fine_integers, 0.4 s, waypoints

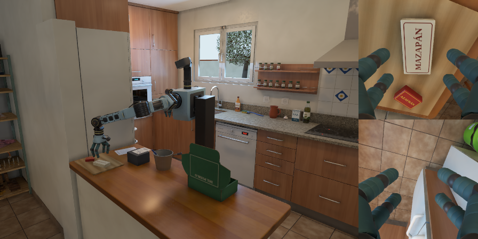R 368 -227 1136, 1 -2 -100, 0 100 -2, 46, tips 18 -31 131, 19 31 131, -19 31 131, -19 -31 131. L 371 629 1035, 0 0 -100, -5 100 0, 67, tips 19 42 131, 19 -42 131, -19 -42 131, -19 42 131. Base. Camera -857 1674 1627, 49 -84 -23, -86 -51 -1
36773,-22706,113606,-2,31320,-271,4583,1845,-3119,13148,1857,3084,13083,-1857,3065,13105,-1857,-3115,13144,37120,62901,103526,-766,31394,-26,6705,1866,4156,13092,1857,-4169,13101,-1857,-4161,13132,-1857,4204,13088,0,0,0

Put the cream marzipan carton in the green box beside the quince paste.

36768,-22708,113607,0,31316,-268,4597,1845,-3136,13151,1857,3034,13111,-1857,3026,13107,-1857,-3109,13149,37153,62829,96911,-762,31378,7,6703,1866,4167,13094,1857,-4204,13101,-1857,-4198,13132,-1857,4238,13088,-5,-9,0
